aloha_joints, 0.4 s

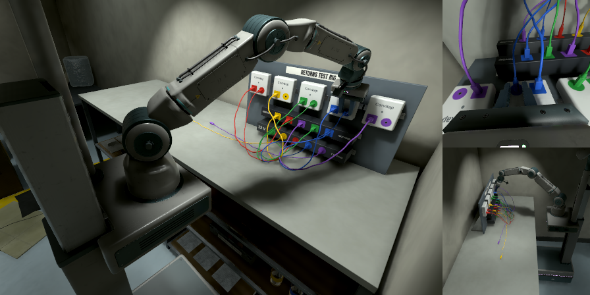R joints 24 50 6 56 6 52 -27, 767 -237 235, 41 1 -91, -5 100 0, 24. Torso joints 594. Base. Camera -162 -503 551, 60 62 -51, 72 -69 2
[0.417, 0.870, 0.097, 0.984, 0.111, 0.904, -0.467, 0.22, 0.594, 0.000, 0.000, 0.000]

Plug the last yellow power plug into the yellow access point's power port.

[0.382, 0.704, 0.161, 1.238, 0.116, 0.822, -0.538, 0.22, 0.594, 0.000, 0.000, 0.000]
